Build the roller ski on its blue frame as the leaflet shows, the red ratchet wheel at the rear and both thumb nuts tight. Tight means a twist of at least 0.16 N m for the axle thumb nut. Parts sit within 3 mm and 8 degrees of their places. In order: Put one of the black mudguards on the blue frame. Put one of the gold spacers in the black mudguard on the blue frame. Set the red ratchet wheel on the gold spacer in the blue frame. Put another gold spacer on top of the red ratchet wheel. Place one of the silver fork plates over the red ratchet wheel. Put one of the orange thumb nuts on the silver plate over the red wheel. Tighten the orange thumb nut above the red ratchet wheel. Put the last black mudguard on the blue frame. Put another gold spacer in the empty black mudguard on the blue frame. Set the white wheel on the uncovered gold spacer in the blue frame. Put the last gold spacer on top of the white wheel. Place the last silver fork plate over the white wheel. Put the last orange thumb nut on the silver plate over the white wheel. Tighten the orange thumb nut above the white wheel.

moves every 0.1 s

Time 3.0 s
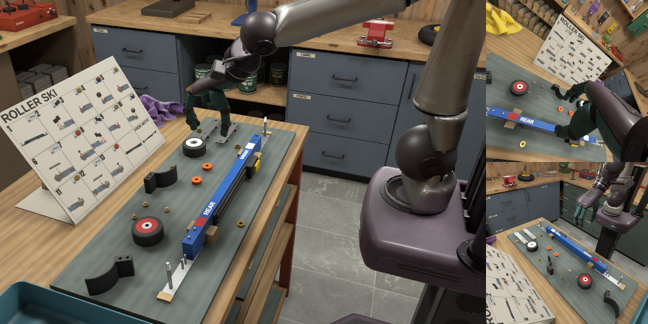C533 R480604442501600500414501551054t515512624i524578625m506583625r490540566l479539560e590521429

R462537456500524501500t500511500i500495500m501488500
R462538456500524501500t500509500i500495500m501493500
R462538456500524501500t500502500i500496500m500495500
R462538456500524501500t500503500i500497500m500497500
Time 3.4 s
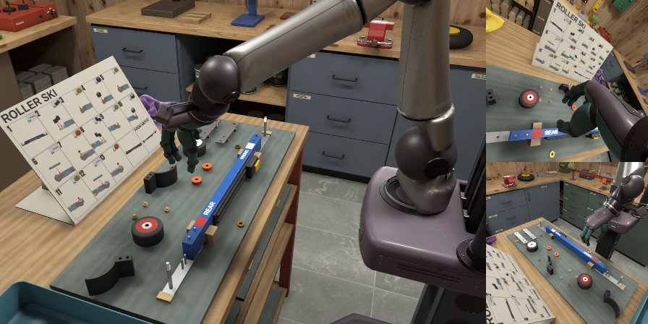C533 R467617428501600500431501573037t515520624i524571625m506573625r490540566l479539560e568524427

R463538455500524501500
R463538456500524501500t500502500
R463538456500524501500t500503499i500498499m500498499
R463538456500523501500t500501500i500499500m500499500
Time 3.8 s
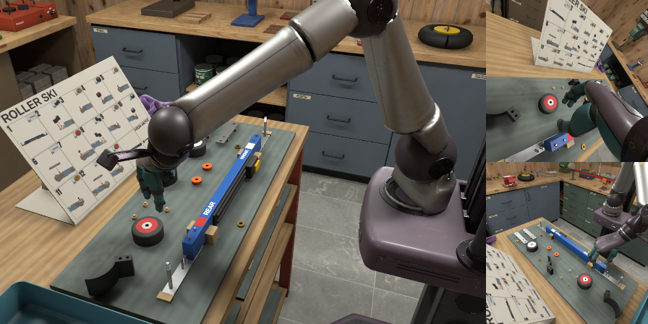C533 R454630413500600500454500589032t515523624i524570625m506570625r490540566l479539560e546534418

R464538457500523500500i500500501
R467536460500521500500i500501500m500501500
R473533467500518500500
R481527475500513501500
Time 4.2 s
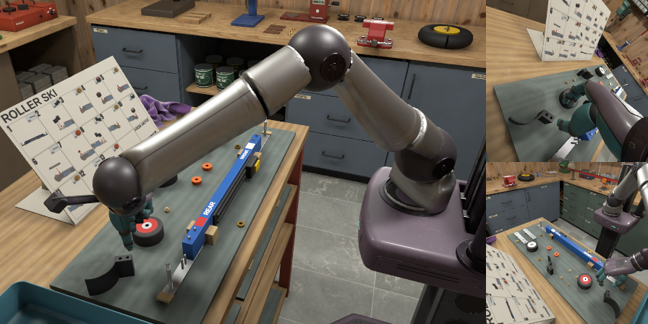C533 R443642400501600500476500597033t515523624i524570625m506571625r490540566l479539560e528552406

R489518486500508501500
R495510494
hold
hold
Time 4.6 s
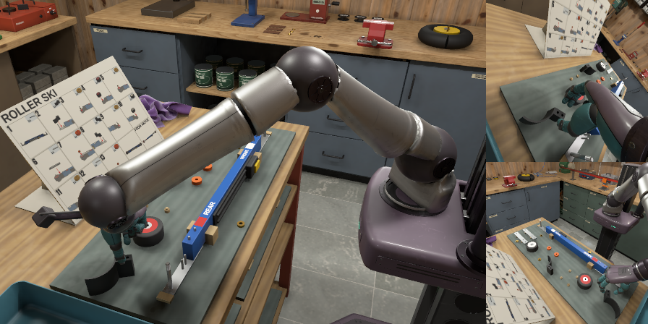C533 R441646397500600500480500598033t515523624i524571625m506571625r490540566l479539560e524559403

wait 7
R502499501
R503498501
hold
hold
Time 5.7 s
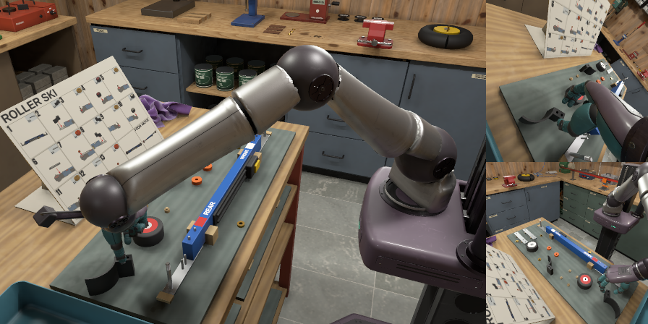C533 R441645397500600500480500598033t515523624i524571625m506571625r490540566l479539560e524558403

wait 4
R501504501
R501509501
R501517501
R501522501
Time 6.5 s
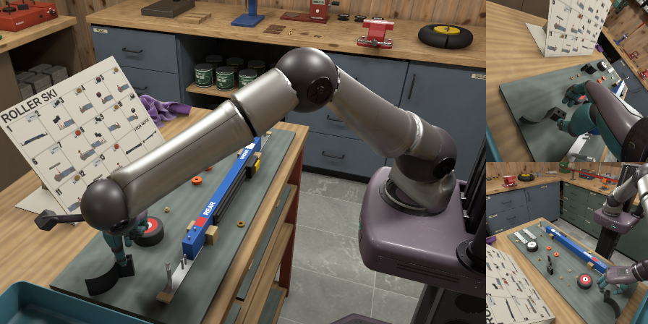C533 R441648397500600500480500598033t515523624i524571625m506571625r490540566l479539560e524560402

R502520501
R502515501
hold
hold
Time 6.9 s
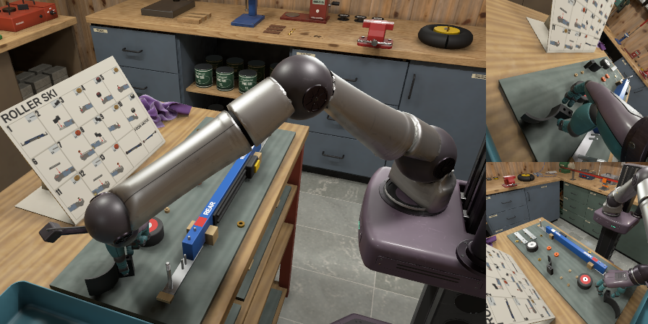C533 R441654397500600500480500598033t515523624i524571625m506571625r490540566l479539560e522562402

hold
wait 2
Rt500505500i500497500m500496500
hold
Rt500505500i500497501m500496501
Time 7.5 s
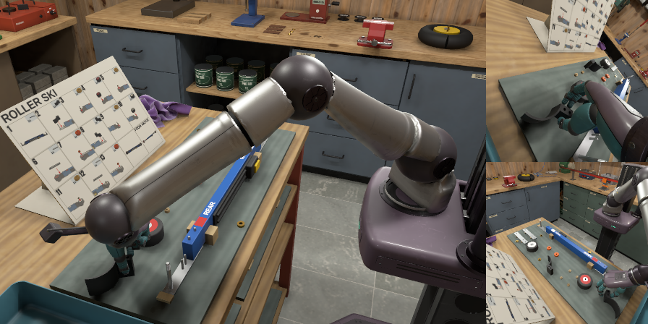C533 R441654397500600500480500598027t515526624i524569625m506568625r490540566l479539560e522562402

Rt500505500i500497500m500496500
Rt500504500i500496500m500495500
Rt500504500i500495500m500495500
Rt500504500i500496500m500495500
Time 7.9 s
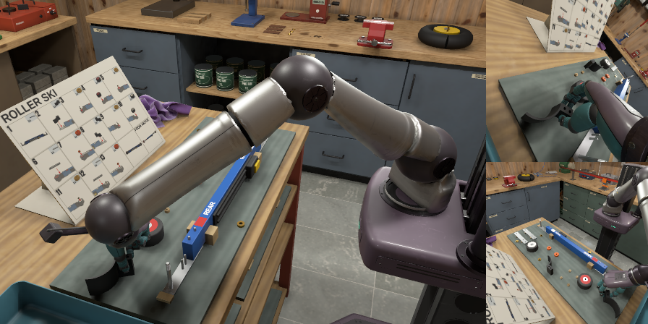C533 R441654397500600500480500598017t515531624i524564625m506562625r490540566l479539560e522562402

Rt500504500i500496500m500495500
Rt499500500i500495500m500497500
Rt500499500i500495500m500500499
R501500500t500503499i500499500m500498499
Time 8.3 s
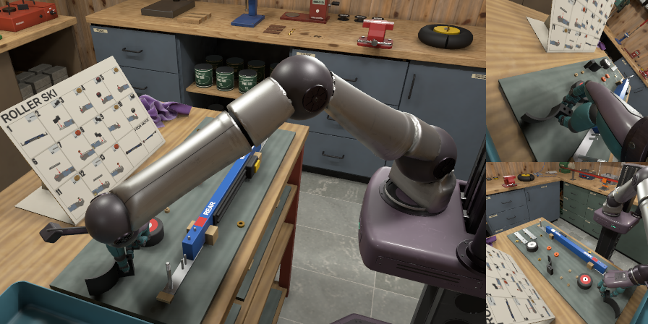C533 R441654398500600500480500598014t515531625i524559626m507561625r490540566l479539560e522562402

Rt501510497i499499499m500496498r500500499l500500499
Rt501516495i499497498m499493498r500500497l500500497
Rt502517495i499495498m499492497l501500497
R501499501i499494498r500500497
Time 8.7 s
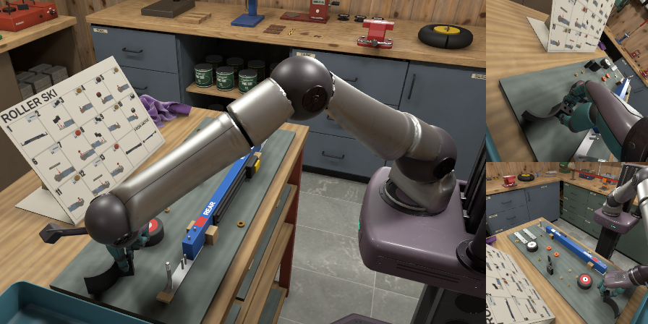C533 R441654397500600500480500598011t516534624i524561625m506560625r490540563l479539557e522562401

Rt501514496r500500497l501501497
R501498501i499493498
R502495501r500500497
R503490501500499500500r500501497l500500498
